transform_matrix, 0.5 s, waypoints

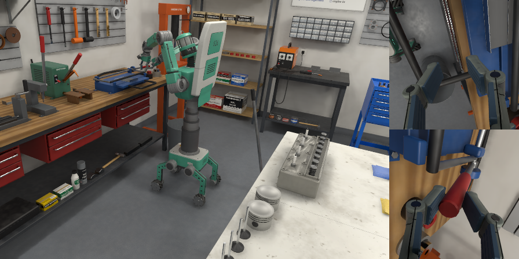R 588 -198 140, 85 -1 -53, 53 -1 85, 24. L 474 45 165, 20 1 -98, 98 -1 20, 32. Base. Camera -990 2215 745, 36 -84 -40, -90 -42 7
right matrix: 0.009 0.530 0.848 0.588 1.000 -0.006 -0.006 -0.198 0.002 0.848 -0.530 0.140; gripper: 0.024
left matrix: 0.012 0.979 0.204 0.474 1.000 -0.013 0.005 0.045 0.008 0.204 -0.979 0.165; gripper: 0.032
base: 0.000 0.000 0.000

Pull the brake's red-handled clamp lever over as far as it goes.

right matrix: 0.009 0.458 0.889 0.574 1.000 -0.002 -0.008 -0.198 -0.002 0.889 -0.458 0.059; gripper: 0.000
left matrix: 0.012 0.979 0.205 0.474 1.000 -0.013 0.006 0.045 0.008 0.205 -0.979 0.166
